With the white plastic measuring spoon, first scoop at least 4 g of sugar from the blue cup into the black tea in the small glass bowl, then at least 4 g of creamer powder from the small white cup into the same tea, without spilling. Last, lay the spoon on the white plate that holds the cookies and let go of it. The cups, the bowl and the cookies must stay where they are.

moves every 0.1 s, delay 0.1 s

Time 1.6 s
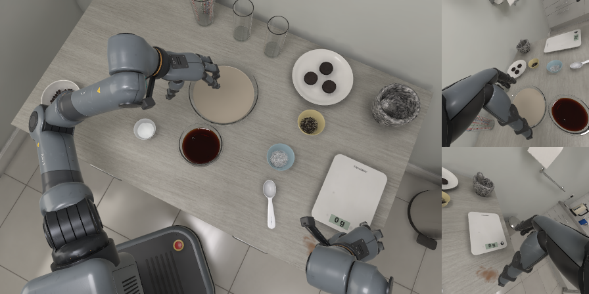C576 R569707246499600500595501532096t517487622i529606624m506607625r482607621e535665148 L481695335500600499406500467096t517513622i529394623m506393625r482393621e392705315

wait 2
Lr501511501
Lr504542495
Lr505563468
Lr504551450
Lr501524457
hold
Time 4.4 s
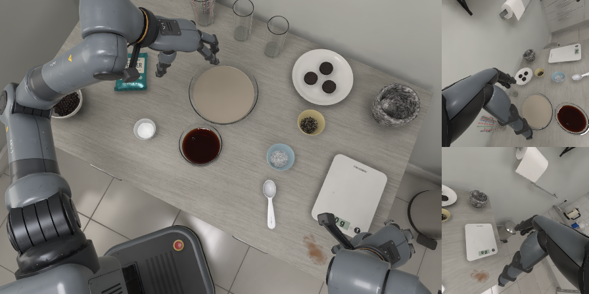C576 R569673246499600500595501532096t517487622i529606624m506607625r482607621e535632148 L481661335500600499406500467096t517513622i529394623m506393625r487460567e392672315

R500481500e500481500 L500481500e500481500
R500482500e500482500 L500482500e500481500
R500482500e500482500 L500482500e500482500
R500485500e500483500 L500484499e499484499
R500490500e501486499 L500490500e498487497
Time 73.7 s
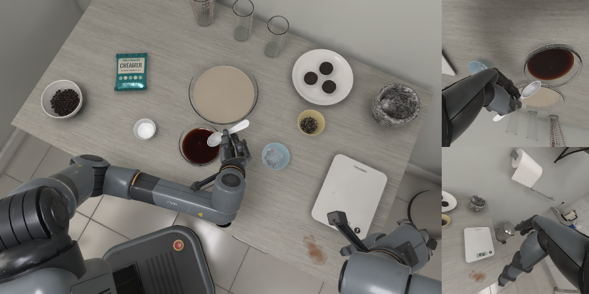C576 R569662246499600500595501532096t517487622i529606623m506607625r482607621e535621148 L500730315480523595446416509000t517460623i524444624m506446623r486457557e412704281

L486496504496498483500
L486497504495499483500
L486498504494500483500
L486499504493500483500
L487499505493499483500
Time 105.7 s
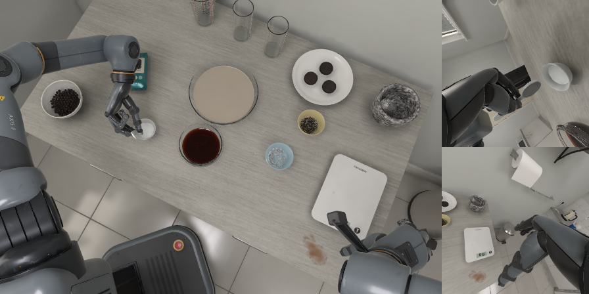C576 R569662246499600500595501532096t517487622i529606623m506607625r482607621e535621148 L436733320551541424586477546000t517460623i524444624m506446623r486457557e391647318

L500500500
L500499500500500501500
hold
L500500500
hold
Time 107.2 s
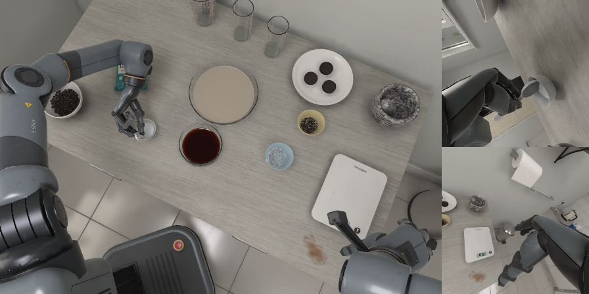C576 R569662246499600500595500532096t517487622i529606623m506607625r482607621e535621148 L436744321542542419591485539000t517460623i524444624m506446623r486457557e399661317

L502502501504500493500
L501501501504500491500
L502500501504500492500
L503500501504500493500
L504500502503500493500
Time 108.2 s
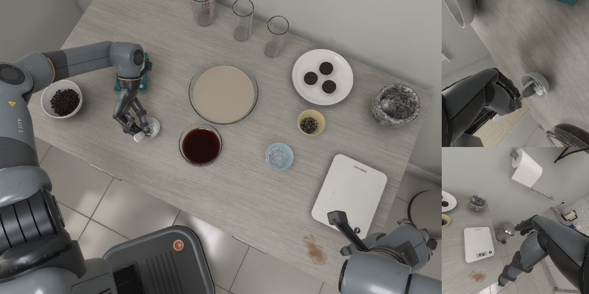C576 R569662246499600500595501532096t517487622i529606623m506607625r482607621e535621148 L439745322554539425581453534000t517460623i524444624m506446623r486457557e390653316

L497500499506500488500
L496500498506500488500
L496500498506499488500
L496500498506499487500
L494500496506500487500
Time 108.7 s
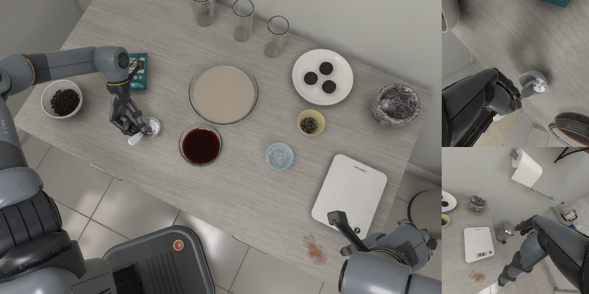C576 R570662246499600500595501532096t517487622i529606623m506607625r482607621e535621148 L437745322563534430568432528000t517460623i524444624m506446623r486457557e382648312

L493500496506500488500
L491500496506500487500e484495490
L490500495506500486500
L489499494507500485500
L488498494508500484500
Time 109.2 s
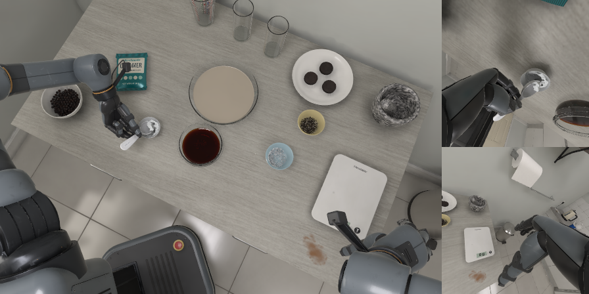C576 R569662246499600500595501532096t517487622i529606623m506607625r482607621e535621149 L433745320570526434548414518000t517460623i524444624m506446623r486457557e372646305

L489497495507500485500
L492496496506500487500
L495496497506499488500
L496497498506499489500
L498498499503500493500
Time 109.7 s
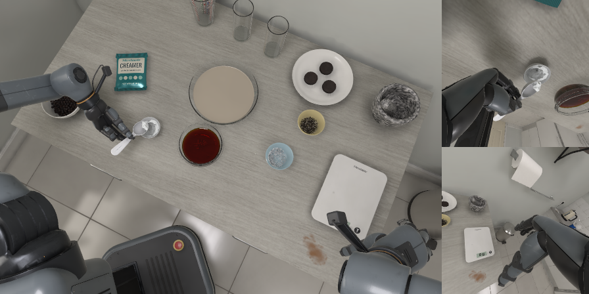C576 R569662246499600500595501532096t517487622i529606623m506607625r482607621e535621149 L429743318576516437524403505000t517460623i524444624m506446623r486457557e363648295

hold
L500500500
L500500500
hold
hold
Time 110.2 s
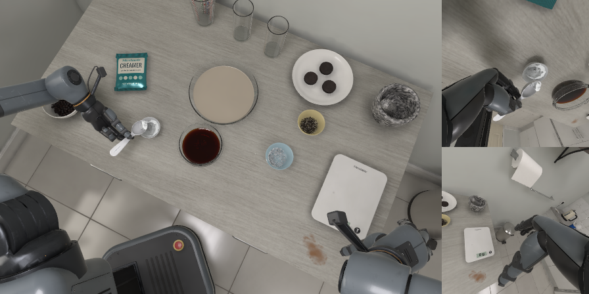C576 R570662246499600500595501532096t517487622i529606623m506607625r482607621e535621148 L428742318576513437520402504000t517460623i524444624m506446623r486457557e362649294

hold
L513486496500503500500
L526475492499506501500
L536478489499507503500
L541485487498507505500
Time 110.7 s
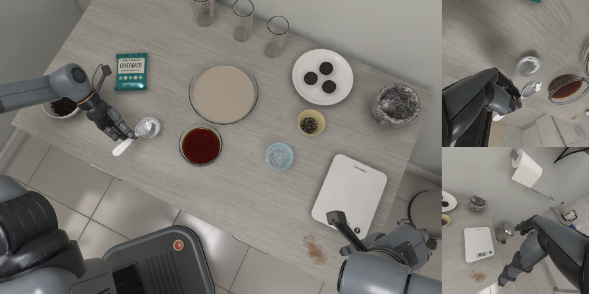C576 R569661246499600500595500532096t517487622i529606623m506607625r482607621e535621149 L435736315573514433522402503000t517460623i524444624m506446623r486457557e364643298

L544490486497507507500e526490527
L544493487497507509500
L543494489496507512500
L540494490496506515500
L533494493496504516500
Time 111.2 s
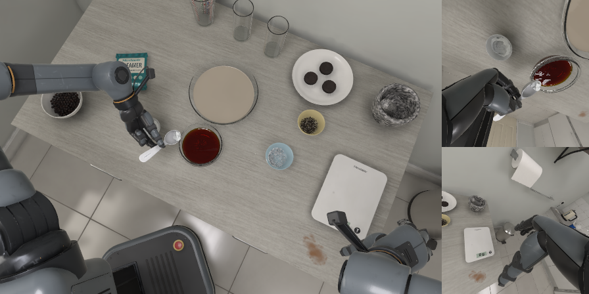C576 R569662246499600500595500532096t517487622i529606623m506607625r482607621e535621148 L459731308560521423539408506000t517460623i524444624m506446623r486457557e383640314

L526494496496503517500
L519494499496503518500
L515494500497503518500
L514496500499501517500
L514497499501500517500
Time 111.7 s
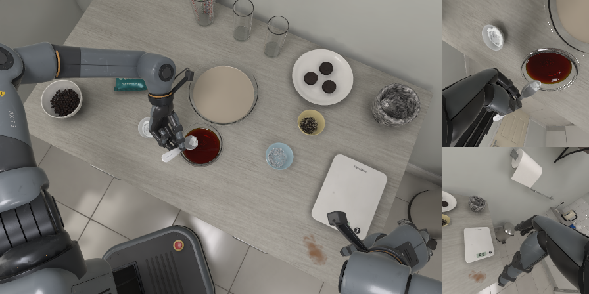C576 R569662246499600500595500532096t517487622i529606623m506607625r482607621e535621149 L471729306546532418567427509000t517460623i524444624m506446623r486457557e398644321

L514498498503500518500
L515499498505499518500
L515500498505498517500
L514500497505498517500
L513501497505498518500
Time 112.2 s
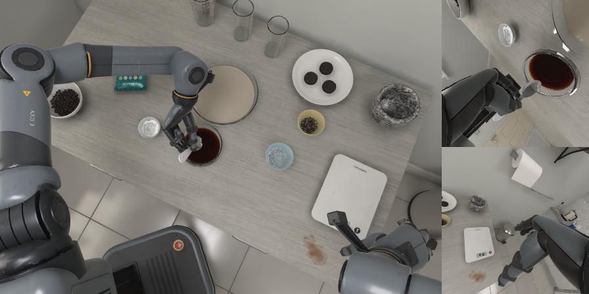C576 R570662246499600500595500532096t517487622i529606623m506607625r482607621e535621148 L478729306534551421588453507000t517460623i524444624m506446623r486457557e410652323

L513502497505497517500
L512503496504496517500
L511503496504495517500
L511504497504495517500
L512504498504495517500e529510497
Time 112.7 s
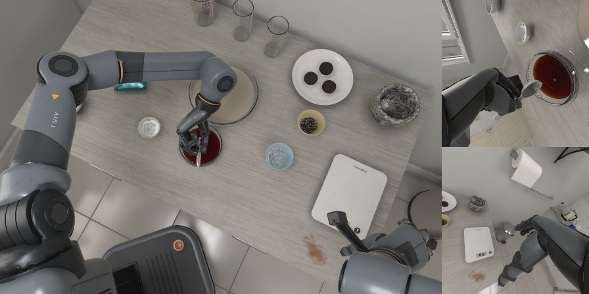C576 R569662246499600500595500532096t517487622i529606623m506607625r482607621e535621148 L484731304519566428598483511000t517460623i524444624m506446623r486457557e424660323

L512504498504495517500e530504497
L511504498503494517500e531500497
L510505499503493517500e530500496
L510505500503493516500e529502494
L510505500503492516500e528505492
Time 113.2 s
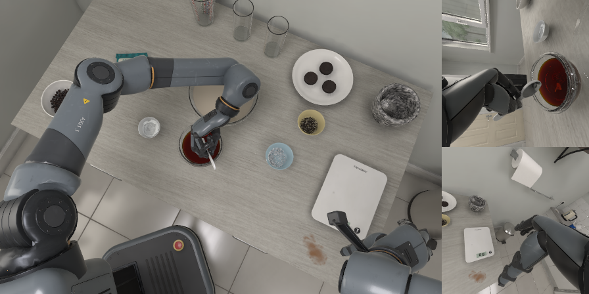C576 R570662246499600500595501532096t517487622i529606623m506607625r482607621e535621148 L490733304503574433596515522000t517460623i524444624m506446623r486457557e441661320

L510505500503492515500e527504491
L506504500502496509500e518502494
hold
L499500500
hold
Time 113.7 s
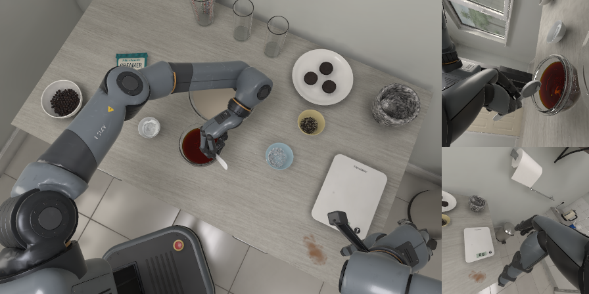C576 R570662246499600500595501532096t517487622i529606623m506607625r482607621e535621148 L493735304495576436590531530000t517460623i524444624m506446623r486457557e449662318

hold
hold
hold
hold
hold
